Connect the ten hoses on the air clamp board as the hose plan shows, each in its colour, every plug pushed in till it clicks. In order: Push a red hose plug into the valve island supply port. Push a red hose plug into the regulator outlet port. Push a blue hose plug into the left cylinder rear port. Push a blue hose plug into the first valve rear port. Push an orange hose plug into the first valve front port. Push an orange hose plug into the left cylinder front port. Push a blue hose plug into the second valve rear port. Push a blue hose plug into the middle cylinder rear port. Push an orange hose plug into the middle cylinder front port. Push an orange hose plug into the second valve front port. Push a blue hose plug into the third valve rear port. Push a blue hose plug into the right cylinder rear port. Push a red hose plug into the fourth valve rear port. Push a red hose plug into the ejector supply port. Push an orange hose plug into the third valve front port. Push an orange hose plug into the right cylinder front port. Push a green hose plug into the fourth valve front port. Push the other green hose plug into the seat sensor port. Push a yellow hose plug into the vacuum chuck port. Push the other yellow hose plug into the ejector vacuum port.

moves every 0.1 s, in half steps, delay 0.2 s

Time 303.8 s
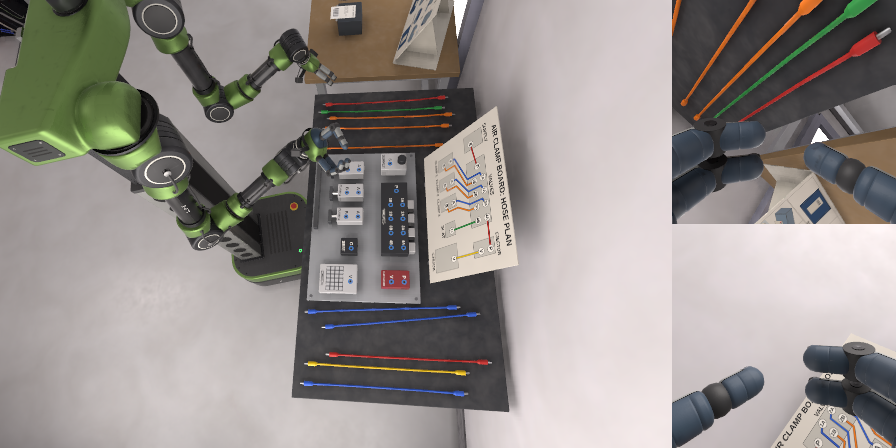C569 R486688366583469453486569429024t500479629i512520631m488520631e366733335 L465758491557582493448543574023t500521630i512480631m488480631e366736457

hold
L498498499
L498498499
hold
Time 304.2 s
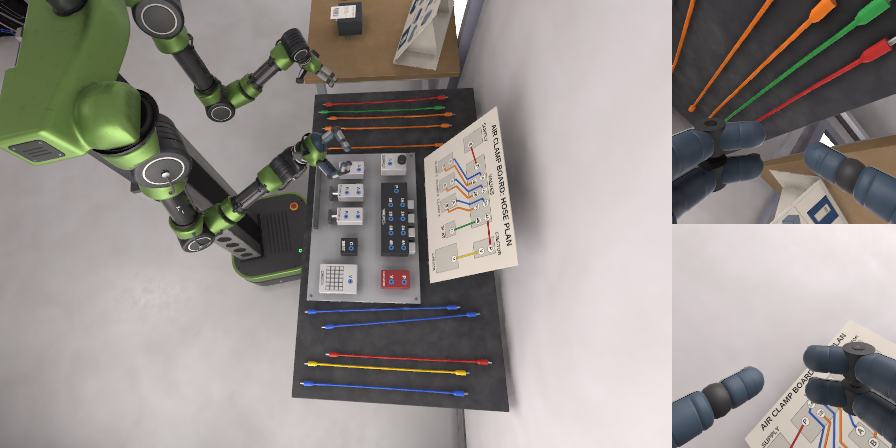C569 R487689366585471456485567427024t500479629i512520631m488520631e363732334 L466758490557582492449544574023t500521630i512480631m488480631e366736457

hold
hold
R494498498 L497496498
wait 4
R498498499 B500502499
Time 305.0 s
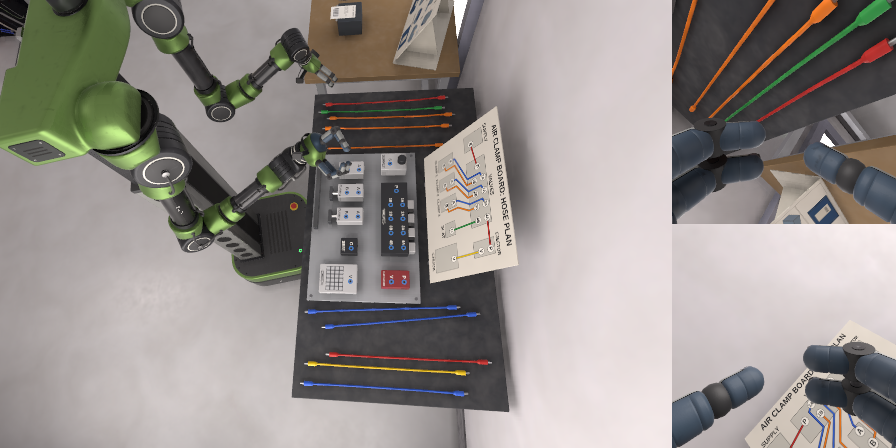C569 R486689366585471456485567427024t500479629i512520631m488520631e363732334 L465758490557582492449544574023t500521630i512480631m488480631e366736457

B500509497
B501520493
B502531489
L497502510 B503541486
B503549483
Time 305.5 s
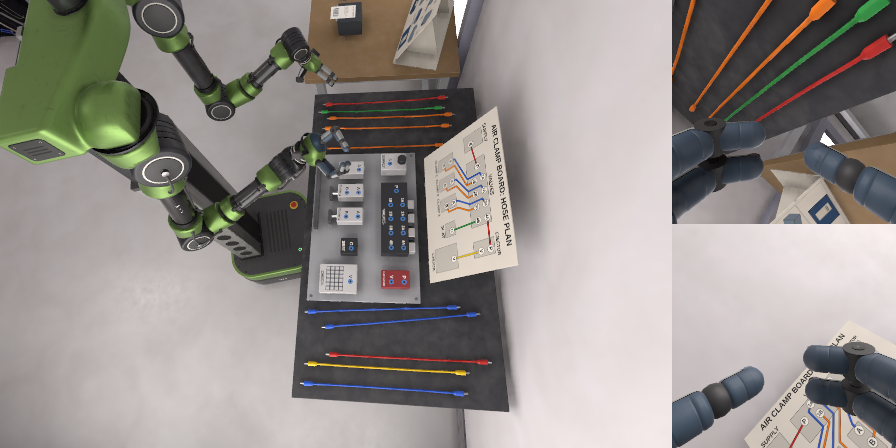C569 R485690368585471455484567428024t500479629i512520631m488520631e361732341 L466757492557582491450543575023t500521630i512480631m488480631e366736464

B503556481
B504562478
B505566477
B505569476
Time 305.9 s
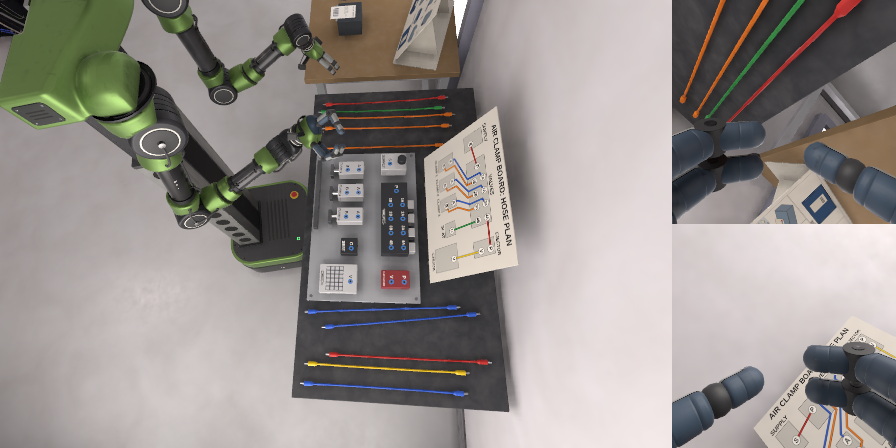C569 R481689384582471451481567428024t500479629i512520631m488520631e355732363 L468758509557582488453544577023t500521630i512480631m488480631e368736485

B504569476
B504568476
B504565477
B504561479
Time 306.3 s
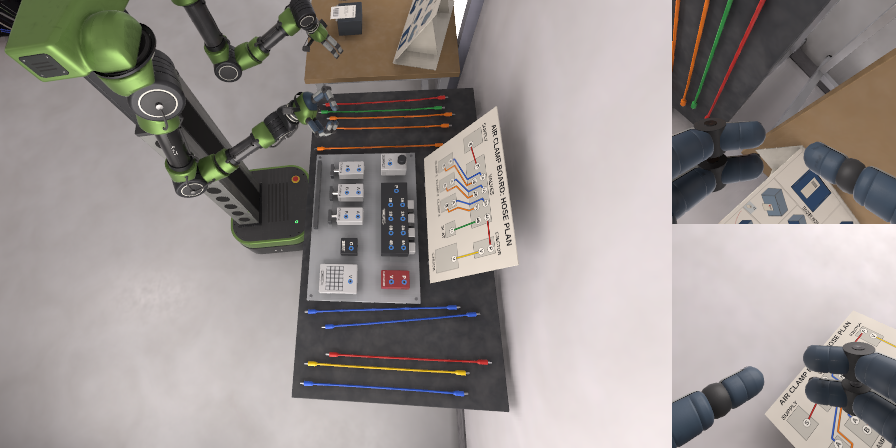C569 R477689406578471445475567430024t500479629i512520631m488520631e350732392 L474758532555582484459544580023t500521630i512480631m488480631e371736512

B504555481
B503547484
B502538487
R498500493500500500500 B501528490
